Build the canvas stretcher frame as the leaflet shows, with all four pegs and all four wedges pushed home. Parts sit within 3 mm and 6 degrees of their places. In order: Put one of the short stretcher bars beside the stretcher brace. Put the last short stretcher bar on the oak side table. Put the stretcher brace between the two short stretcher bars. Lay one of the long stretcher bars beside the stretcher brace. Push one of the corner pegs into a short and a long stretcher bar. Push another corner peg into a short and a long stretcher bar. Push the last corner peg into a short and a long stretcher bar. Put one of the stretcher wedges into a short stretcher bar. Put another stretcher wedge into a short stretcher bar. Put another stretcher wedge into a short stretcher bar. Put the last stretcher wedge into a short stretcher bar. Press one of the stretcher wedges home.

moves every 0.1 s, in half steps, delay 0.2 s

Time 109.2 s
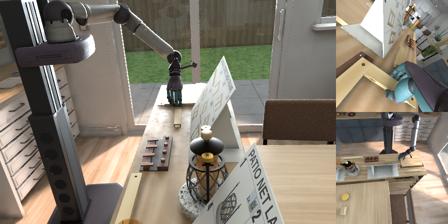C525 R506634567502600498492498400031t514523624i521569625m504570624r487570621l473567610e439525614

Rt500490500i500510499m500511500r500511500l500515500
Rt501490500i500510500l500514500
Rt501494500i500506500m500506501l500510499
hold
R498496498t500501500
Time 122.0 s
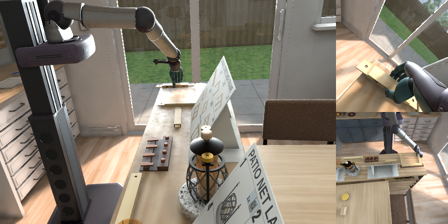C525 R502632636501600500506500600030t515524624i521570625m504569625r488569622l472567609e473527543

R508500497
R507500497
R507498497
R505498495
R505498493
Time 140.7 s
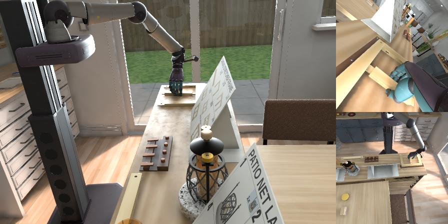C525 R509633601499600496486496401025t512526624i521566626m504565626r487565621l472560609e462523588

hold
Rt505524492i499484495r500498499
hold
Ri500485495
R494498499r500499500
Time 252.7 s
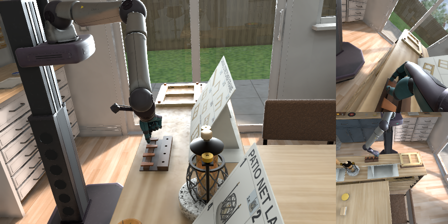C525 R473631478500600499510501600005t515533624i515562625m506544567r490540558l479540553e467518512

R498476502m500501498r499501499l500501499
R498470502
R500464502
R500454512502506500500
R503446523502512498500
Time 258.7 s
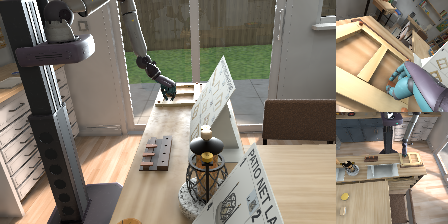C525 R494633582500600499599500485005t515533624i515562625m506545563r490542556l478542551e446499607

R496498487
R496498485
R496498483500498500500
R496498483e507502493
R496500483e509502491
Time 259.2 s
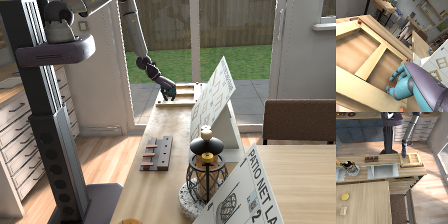C525 R493633580500600499599500485005t515533624i515562625m506545563r490542556l478542551e447499606

R496500483e507502493
R496500483e509502491
R496498483500498500500e507502493
hold
hold
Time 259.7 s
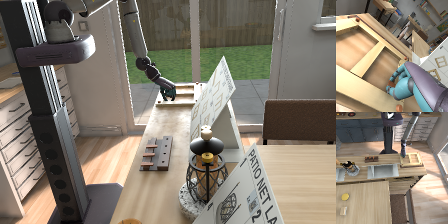C525 R493634577500600498599500486005t515533624i515562625m506545563r490542556l478542551e449499604

hold
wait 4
R498498498t501506498i501494498
Rt501500500i500499500
R498496498t500499500i500501500
hold
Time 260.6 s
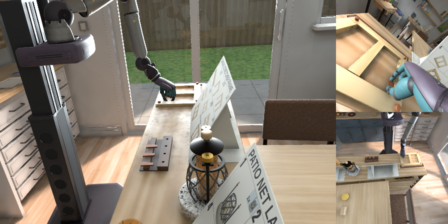C525 R493633576500600498599500487006t515533624i515562625m506545563r490542556l478542551e449499603

R498498498
hold
hold
hold
R498494498
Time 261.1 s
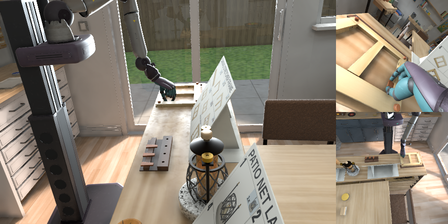C525 R493633575500600498599500487008t515531624i515563625m506545563r490542556l478542551e449499603

R498490498
R498482498i500499500
R498476498t499501500
R498468498t499500500m500500501r500500501l500500501
R498458498t500496500i500503500m500500504r500500503l500498504
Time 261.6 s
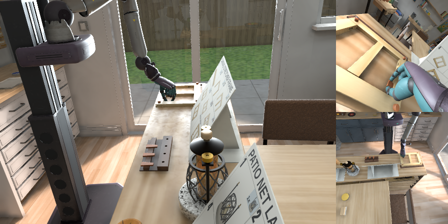C525 R493632575500600498599500487008t515531624i515563625m506545563r490542556l478542551e449498603

R496448489500496500500t500495500m500499504r500499504l500499503
R494438475500490500500i500503500m500499508r500499507l501498505
R489438452500478500500m500500505l500500503
R484442431502468500500m500501504r500499504l500500503
R481454412502460500500m500500502r500500502l500500502
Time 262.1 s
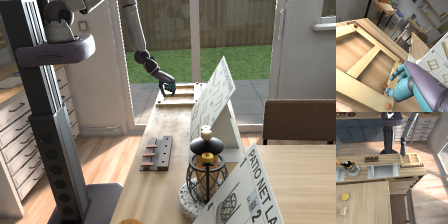C525 R493623574500600498599500488013t515527624i515566625m507543568r490541561l478540555e448489600

R478462400502456500500m500500502r500500502e553468385
R476472391502454500500m500500502
R474480389502454500500m500500502l501500501
R474484385502454500500
R475488383502454500500e537510386
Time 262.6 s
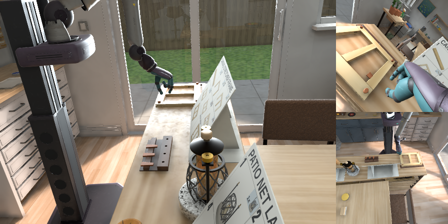C525 R489614557500600498599500516014t515527624i515567625m507544573r490540566l478540558e458480579

R475492381500452500500l500499501e532518393
R475496381502452500500e529526399
R475496381502454502500
R475498379502454502500
R477500379500454502500
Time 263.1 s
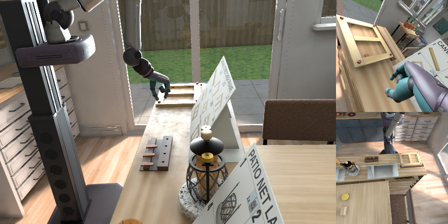C525 R485611533501600499588499548014t515527624i515567625m507543574r490540566l478539560e466482556

R477502381500454500500
R477502381500454500500
R477504383500454500500e509554423
R477506383500452502500
R478508386500452502500
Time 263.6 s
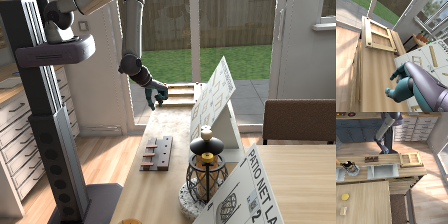C525 R481612509501600500568499574014t515527624i515567625m507543574r490540566l478539560e469489537

R478512388500454502500
R478514390500454500500
R477522394500454500500
R479528398500454500500
R481540412500458500500
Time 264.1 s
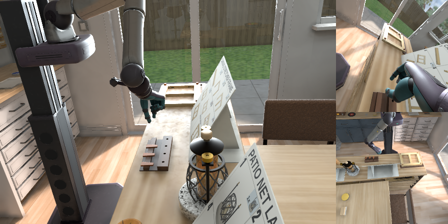C525 R476614485500600500539500592014t515527624i515567625m507543574r490540566l478539560e469501521

R484548429500464500500
R489552454500476500500
R494548473498486500500
R496532489
hold
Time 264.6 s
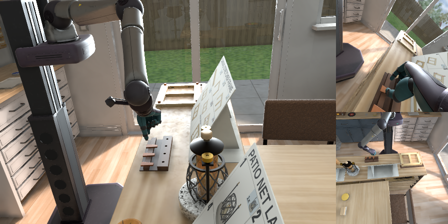C525 R473622467500600501511499599014t515527624i515567625m507543574r490540566l478539560e465516507

hold
R500500502
hold
hold
hold
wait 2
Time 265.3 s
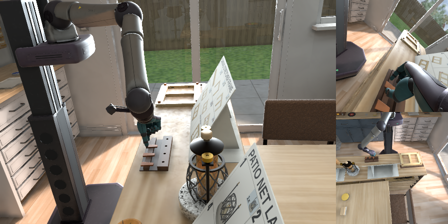C525 R473626465500600500509500600014t515527624i515567625m507543574r490540566l478539560e464520505

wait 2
R496502501
R493506503
R493514503500502500500
R495516503
R497518504
R498516502
R498514502
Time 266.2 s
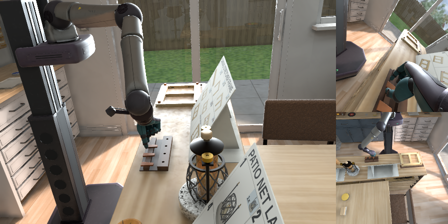C525 R472629466500600500510500600014t515527624i515567625m507543574r490540566l478539560e464521505

hold
R500504502
R500504502
Rt501504500i500496500
Rt500504500
Ri500496500
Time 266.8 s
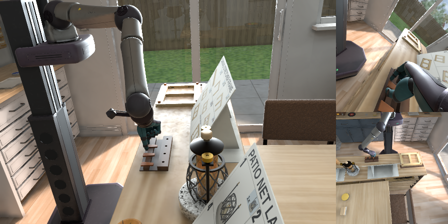C525 R472630466500600500510500600013t515527624i515567625m507543574r490540566l478539560e464522504

Rt500505500i500496500
Ri500496500
Rt500505500i500495500
Rt500506500i500497500
Rt501506499i501496499
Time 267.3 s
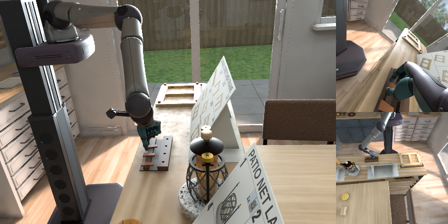C525 R472630465500600499510501599008t515529625i516561626m507543574r490540566l478539560e464522504

Rt501509497i501493497m500500498r500500498l501501498
Rm500500497r500500497
Rt501511497i501494498m500500497l501500497
Ri501495499m500500497r500500497l500500498
Rm500500497r500500497l500500498
